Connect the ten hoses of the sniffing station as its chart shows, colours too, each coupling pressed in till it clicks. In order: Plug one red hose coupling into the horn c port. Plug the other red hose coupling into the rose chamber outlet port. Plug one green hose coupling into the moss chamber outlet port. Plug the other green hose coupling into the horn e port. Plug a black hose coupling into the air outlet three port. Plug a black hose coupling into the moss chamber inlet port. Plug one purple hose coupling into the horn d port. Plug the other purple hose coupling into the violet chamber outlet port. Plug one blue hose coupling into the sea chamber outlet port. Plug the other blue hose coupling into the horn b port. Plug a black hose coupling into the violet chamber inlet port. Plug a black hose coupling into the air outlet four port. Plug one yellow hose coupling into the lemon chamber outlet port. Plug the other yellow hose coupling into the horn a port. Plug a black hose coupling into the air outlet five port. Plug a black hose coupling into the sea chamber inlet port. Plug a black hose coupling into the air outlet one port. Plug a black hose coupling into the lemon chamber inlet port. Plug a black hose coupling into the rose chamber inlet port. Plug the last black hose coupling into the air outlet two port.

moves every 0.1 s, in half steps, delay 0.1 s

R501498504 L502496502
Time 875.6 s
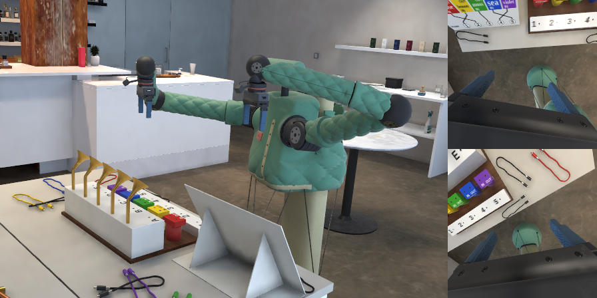C514 R419600789500600500457500590110e417599903 L534586689500600500457500590110e656560673

hold
L501498504
L503500505
L506500503
R502496502 L506500503502500502500e498498500
L506500503e500498500
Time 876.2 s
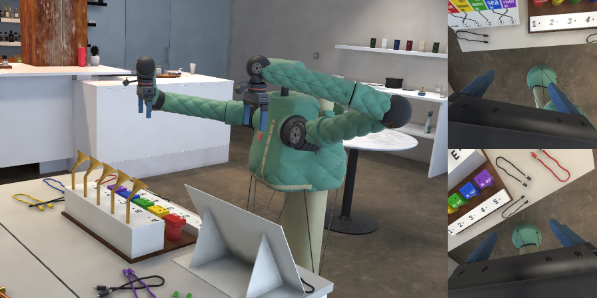C514 R419600789500600500457500590110e417599903 L534586689500600500457500590110e657560673

L508502501504498503500e502502500
L508504501504498503500e502504500
L508506501504498503500e504506499
L510506503504498503500e504508499
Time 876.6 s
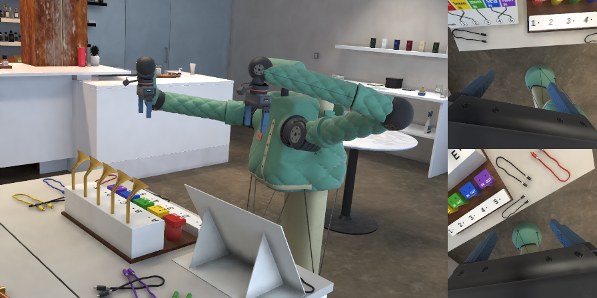C514 R419600789500600500457500590110e417599903 L535587688498600503456497590110e659562673

L510508503503500505500e506510499
L512508504503500505500e506512499
L512510504505500505500e506516497
L509512505505498505500e506516497
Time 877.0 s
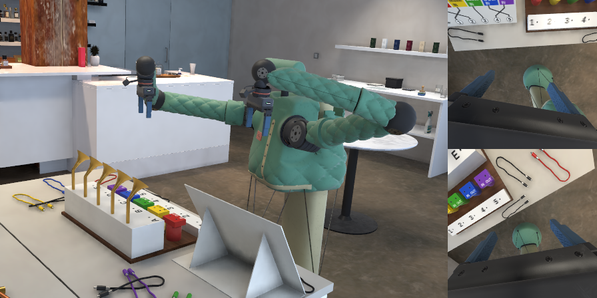C514 R419600789500600500457500590110e417599903 L537590688496600505456493589110e661566673

L509514505505498505500e506518497
L509512505507500505500e506516499
L509514507507500505500e506520497
L507514509507500505500e505524495
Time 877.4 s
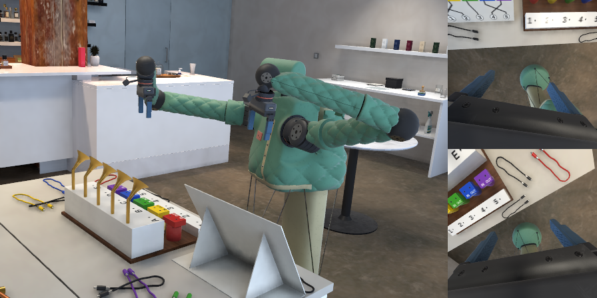C514 R419600789500600500457500590110e417599903 L539593689492599510456488589110e664572672

L507516511507500505500e503524494
L504518513509502505500e503526494
L504518515509502505500e503528492
L502518516509502507500e499532492
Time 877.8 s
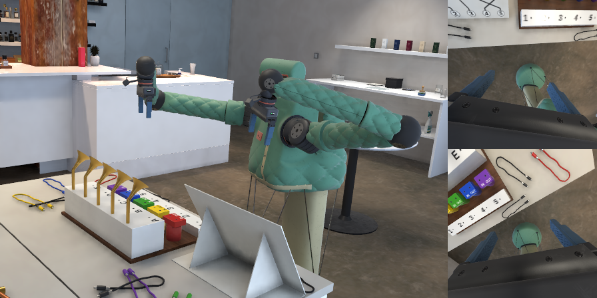C514 R419600789500600500457500590110e417599903 L539597690488598516456481588110e667578672

L500516516509502507500e497536490
L499518518509502507500e493538489
L497518522509504505500e490542484
L495518523509504505500e486546482
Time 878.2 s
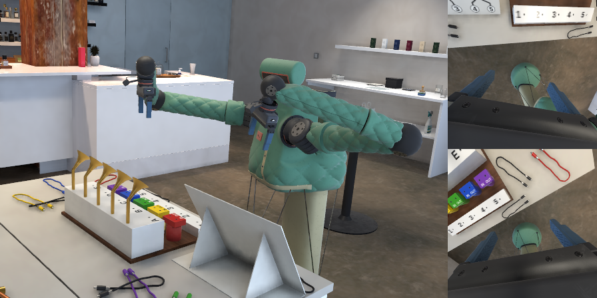C514 R419600789500600500457500590110e417599903 L539601693484596523459473587110e668585671

L492518527509506505500e483550479
L490516529509506507500e480548481
L490516529509506507500e478550481
L487514533509506507500e473554478
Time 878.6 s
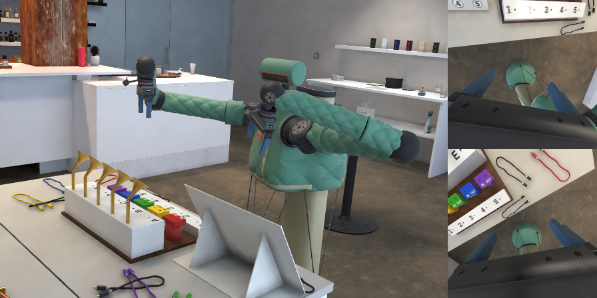C514 R419600789500600500457500590110e417599903 L537605698481594530463465586110e668591669

L485512534509506505500e467554475
L485512536509508505500e465548477
L485510536507508505500e465542479
L482508540507508505500e463540477
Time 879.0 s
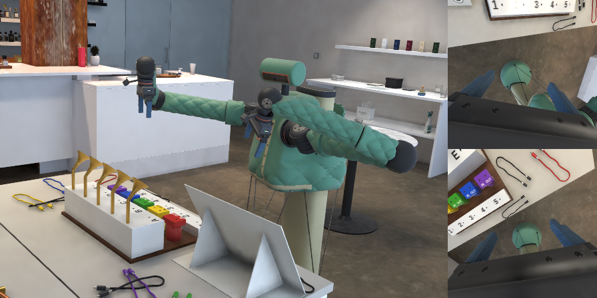C514 R419600789500600500457500590110e417599903 L534608704478590537469458585110e664599666

L482508542507508505500e462536481
L482506544507510507500
L484506542507510505500
L484502542505510505500e456530480
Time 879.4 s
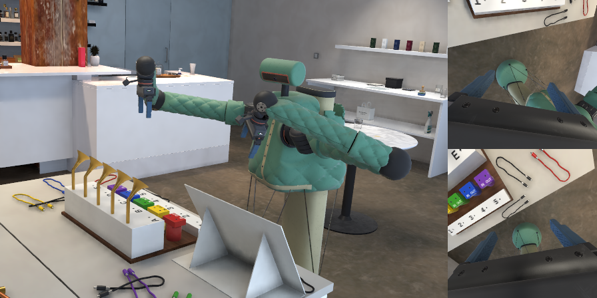C514 R419600789500600500457500590110e417599903 L530611712477588543476453585110e658605663

L484502544505510505500e454524481
L483500546505510505500
L486500544506510503500
L485500546504510503500
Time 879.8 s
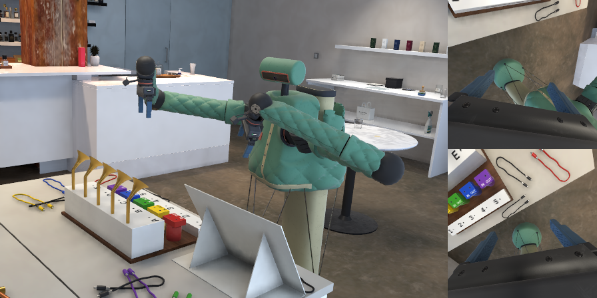C514 R419600789500600500457500590110e417598903 L526612720478585548484448584110e652609660

L486498542504510503500
L485498538502510502500e448510483
Re501508490 L478496525500510500500e465464489
L470490514496510499500e453458487
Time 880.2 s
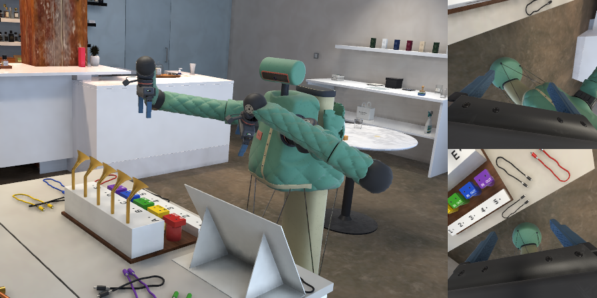C514 R419600788500600500457500590110e417598903 L523613728480583551490446584110e642615657

L459482506494512497500e432460484
L449482501493514495500e416466480
L446486496491514495500e410472481
L448486495489514494500e411474484
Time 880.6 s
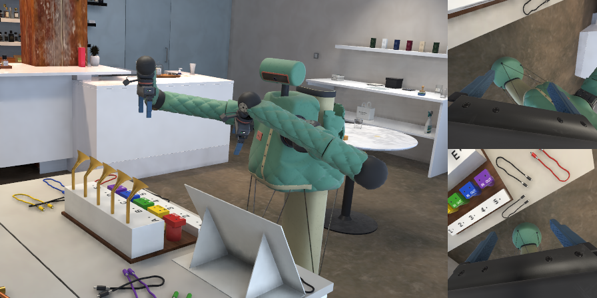C514 R419600789500600500457500590110e417598903 L519612729484584551494448585110e635611655

L460488498491510495500e427480490
L472488500490506497500e447482493
L474486498490506497500e446480495
L476486501492506497500e450484495
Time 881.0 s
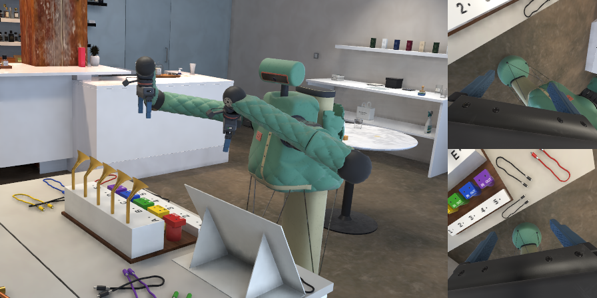C514 R419601788500600500457500590110e417599903 L509610728491588546499454589110e621606653

L476490501492506497500e450486497
L478490501492504497500e458482498
L480488501492504497500e462480499
L482488501492504497500e462484499
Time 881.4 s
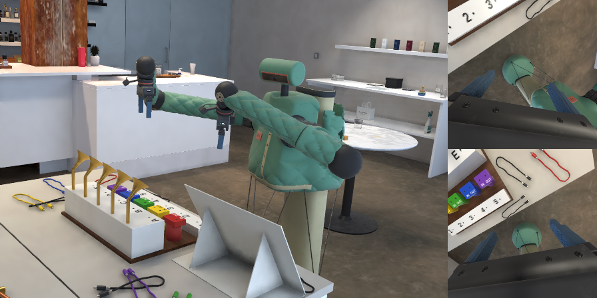C514 R419600789500600500457500590110e417598903 L504608727495591541501459591110e612601652

L484490502494504497500e464490499
L485490504494502499500e472486500
L490490503494502499500
L492490503
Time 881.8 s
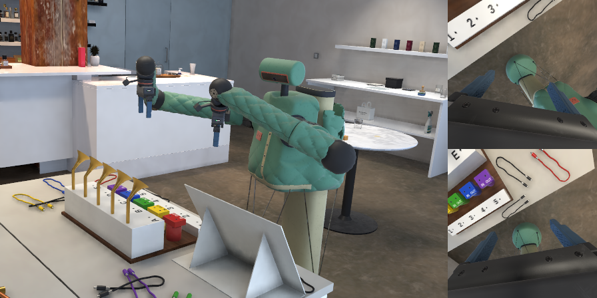C514 R419600789500600500457500590110e417598903 L500606727498593538503462593110e607598652

L494492503496502497500
L496494501
L495496503
hold
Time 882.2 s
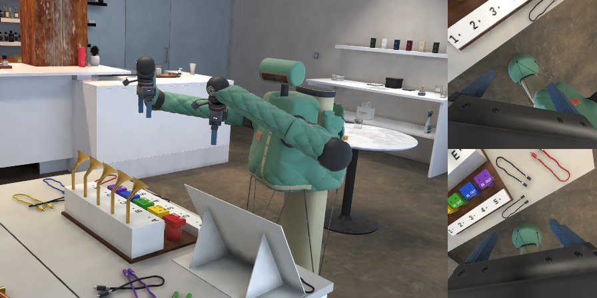C514 R419600789500600500457500590110e417598903 L499605727499594535504465594110e604596652

hold
L502496502
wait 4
L503494506
hold
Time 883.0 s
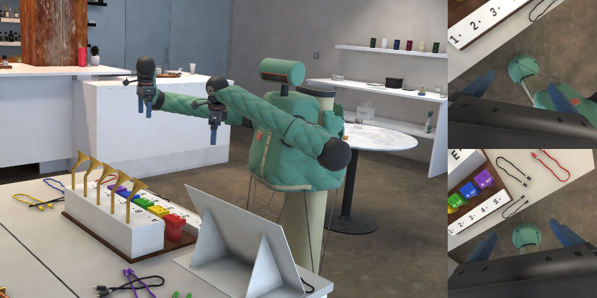C514 R419600789500600500457500590110e417598903 L498605727499594535504465594110e603596652

hold
hold
Le494494501
R502492502e499500492 L502490502e492490501
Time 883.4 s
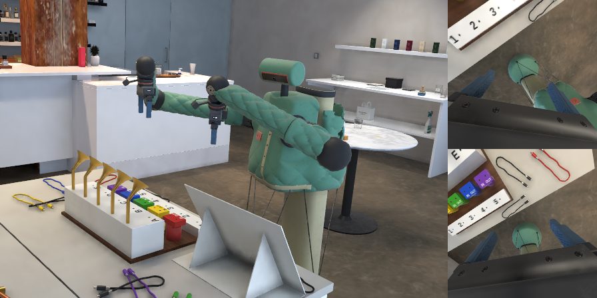C514 R419600789500600500457500590110e417598903 L499605727499594535504465594110e603596652

R502482502e499492492 L501480504e492484501
R502472502e499480492 L501470504e490476501
R501464504e499472492 L501464504e490468499
R501452504e499462492 L500452502e490458499
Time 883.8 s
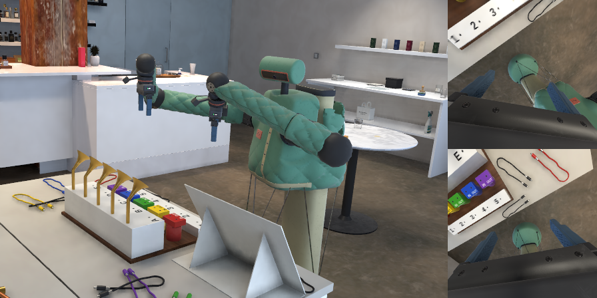C514 R419597788500600500457500590110e417596903 L499601727499594535504465594110e604592652

R501446504e499456492 L502446502e490454501
R502442502e499454490 L502440502e488456500
R502442502e499454490 L501442504e486456500
R502446502e499458490 L501448504e488456500
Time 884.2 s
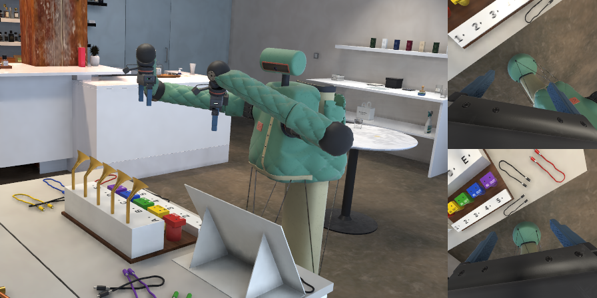C514 R419586789500600500457500590110e417586903 L499590727499594535504465594110e603583652

R499454504e499462492 L501454504e490458501
R501458504e499466492 L502458502e490462501
R501458504e499464492 L502456502e490462501
R502456502e499462492 L502454502e490460501
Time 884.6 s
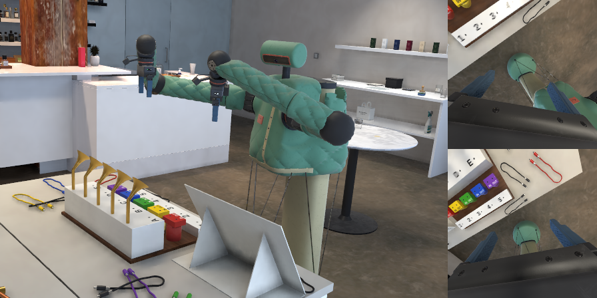C514 R419577789500600500457500590110e417577902 L499581727499594535504465594110e603573652

R502456502e499464492 L501456504e490460501
R502456502e499466492 L501458504e488462500
R501454504e499464492 L501454504e488462500
R501454504e499462492 L500452502e488460500
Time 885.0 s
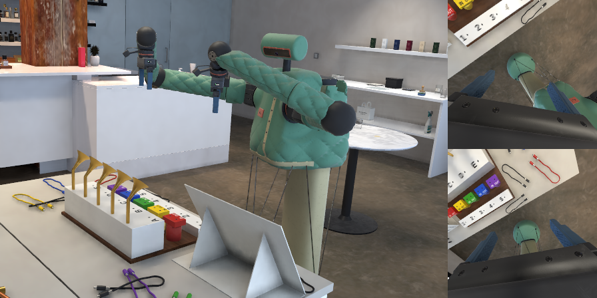C514 R419568788500600500457500590110e417568902 L499572727499594535504465594110e603565652

R501458504e499466492 L501456504e490462501
R502462502e499468492 L501460504e490464501
R502460502e499468490 L501462504e490466499
R501458504e499466492 L502458502e488464498
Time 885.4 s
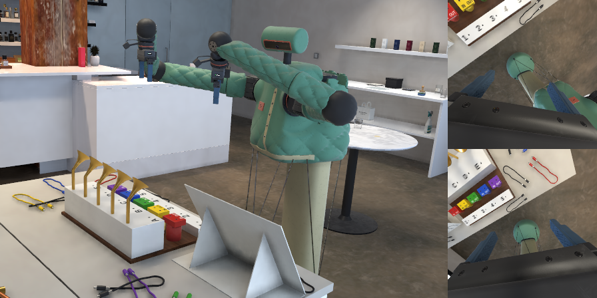C514 R419560788500600500457500590110e417560902 L498564727499594535504465594110e603556653

R501450504e499460492 L502450502e488456500
R501452504e499460492 L501450504e490456501
R501454504e499462490 L501454504e488460500
R501456504e499462490 L501456504e488460500
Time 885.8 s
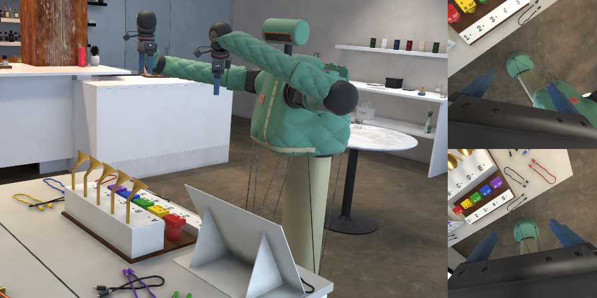C514 R419551789500600500457500590110e417551903 L498555727499594535504465594110e603548652

R502456502e499462490 L501456504e490460501
R502462502e499468490 L501460504e490466501
R501466504e499474490 L502466502e488472498
R501462504e499470492 L502462502e488466498
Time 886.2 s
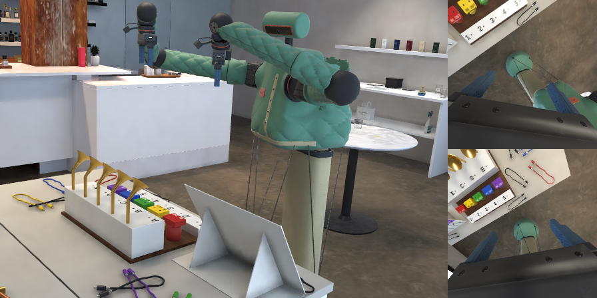C514 R419543788500600500457500590110e417543903 L499547727499594535504465594110e603539652

R501462504e499466494 L501462504e492460499
R503468505e499472492 L501468504e492466499
R503478505e499484492 L501478504e488480500
L501488504
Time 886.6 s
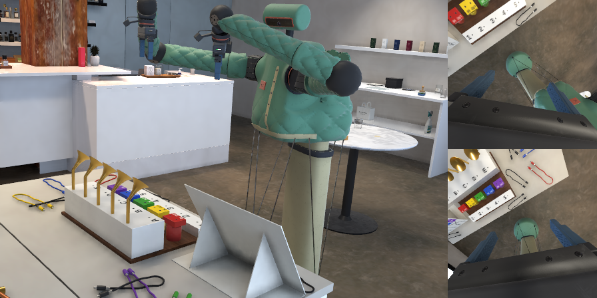C514 R419537789500600500457500590110e417535903 L498541727499594535504465594110e604532652

R500496502
hold
hold
hold
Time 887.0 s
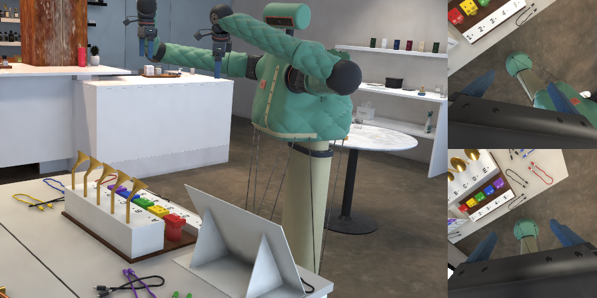C514 R419536788500600500457500590110e417534903 L498541727499594535504465594110e604531652

hold
B502502502
B506505506
B511509510
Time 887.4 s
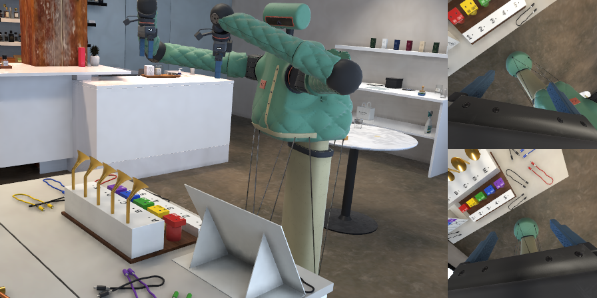C514 R419536788500600500456500590110e417534902 L499540727499594535503465594110e604531652

B515513514
B519517519
B523520523
B527523526
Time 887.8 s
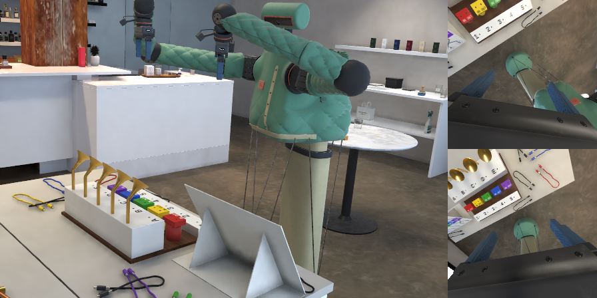C514 R418536771500600500452500588110e412534888 L501540714498594535499465594110e609531646

B528525528
B530527530
B532528531
B532528531
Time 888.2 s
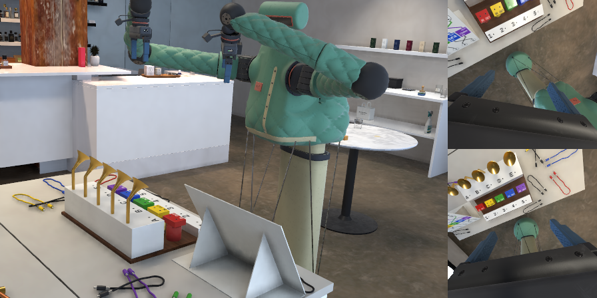C514 R419536742500600500445500584110e403534859 L506540692495594535491465593110e619531633

B531528531
B530527530
B527524527
B525522525
